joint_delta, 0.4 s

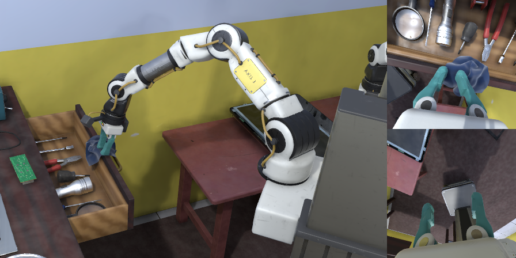R joints -26 26 -1 100 0 55 26, 445 7 390, 0 0 -100, 0 -100 0, 72. L joints 57 53 -36 87 24 40 39, 91 682 289, -18 18 -97, 71 71 0, 16. Torso joints 505. Camera -1049 112 1226, 80 22 -56, 32 -94 9

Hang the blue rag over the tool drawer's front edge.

R500500500500500501500500 L500502500500500498500492
